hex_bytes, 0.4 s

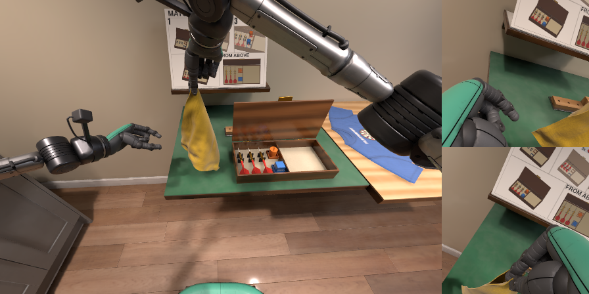R -73 175 394, -25 97 1, -3 -2 100, 0, tips 8 45 124, 17 51 126, 6 45 63, -10 43 56, -22 42 51. L -202 337 376, 82 53 22, 26 0 -96, 22, tips 15 -21 125, 15 -73 125, 7 -44 74, -10 -40 66, -21 -39 60. Base. Head 0 39. Camera 510, 0 70 72, 100 0 0

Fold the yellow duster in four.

800800800800800800FFF8008008008008008008008008008008008008008008008077C184673B7028A9DB380B7987F680C8587F28008017F18018017F4800800800800800800800800
